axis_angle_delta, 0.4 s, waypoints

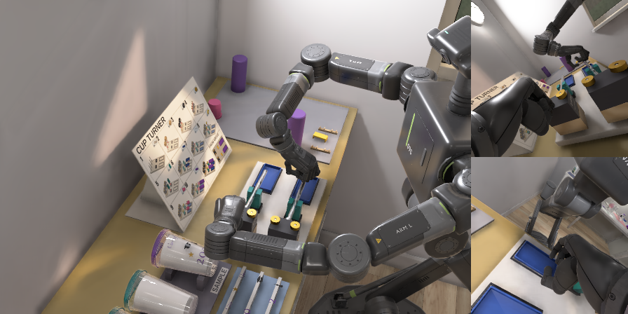R 328 -173 876, -2 -7 -100, -94 34 0, 9, tips 17 30 107, 18 64 108, 6 43 74, -10 40 66, -22 39 60. L 536 36 917, -16 -52 -84, 18 82 -55, 0, tips 21 -44 80, 17 -51 125, 6 -43 75, -10 -40 67, -22 -39 60. Base. Camera 669 1136 2029, -8 -77 -63, -100 6 6

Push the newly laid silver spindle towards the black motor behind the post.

right position: 0.4 0.8 0.0; gripper: 0.9; thumb: 0.0 -0.1 0.0; index: 0.0 0.0 -0.1; middle: 0.0 0.0 0.0; ring: 0.0 0.0 0.0; little: 0.1 0.0 -0.1
left position: -0.1 -0.1 -1.4; rotation: 0.98 0.18 0.10 1.1; thumb: 0.0 0.0 0.0; index: -0.1 -0.1 0.0; middle: 0.0 0.0 0.1; ring: 0.0 0.0 0.1; little: 0.0 0.0 0.1
